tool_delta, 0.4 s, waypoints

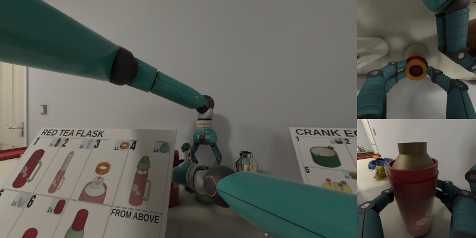R -32 175 431, -50 20 84, 86 -1 51, 70, tips 0 -47 145, 12 40 146, -12 40 146. L 99 181 450, 1 100 -1, -93 1 36, 38, tips 0 28 146, 12 -26 146, -12 -27 146. Base. Head 41 0. Camera 291, 0 0 100, 100 0 0

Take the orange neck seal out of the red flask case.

R498500501500500500485t500531496i500476495m500475494 L499500501499500500507t500504499i500496500m500496500 B500500500 E500500
